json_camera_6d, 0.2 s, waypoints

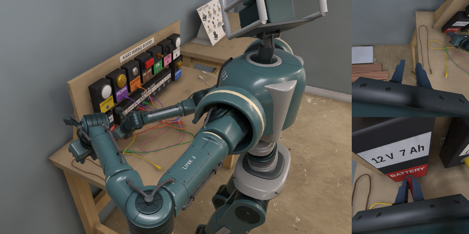R -299 90 1289, -63 35 69, 49 -50 71, 12. L -282 126 858, -36 50 79, 69 -43 59, 28. Base. Camera 882, -1 -81 -59
{"right": {"position": [-0.299, 0.090, 1.289], "rotation": [-0.596, -0.789, -0.147, 0.493, -0.504, 0.709], "gripper": 0.012}, "left": {"position": [-0.282, 0.126, 0.858], "rotation": [-0.633, -0.750, 0.191, 0.687, -0.430, 0.586], "gripper": 0.028}, "base": [0.000, 0.000, 0.000]}

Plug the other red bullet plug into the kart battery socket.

{"right": {"position": [-0.311, 0.087, 1.293], "rotation": [-0.595, -0.788, -0.155, 0.483, -0.506, 0.715], "gripper": 0.000}, "left": {"position": [-0.283, 0.127, 0.859], "rotation": [-0.634, -0.749, 0.192, 0.687, -0.431, 0.585], "gripper": 0.028}, "base": [0.000, 0.000, 0.000]}
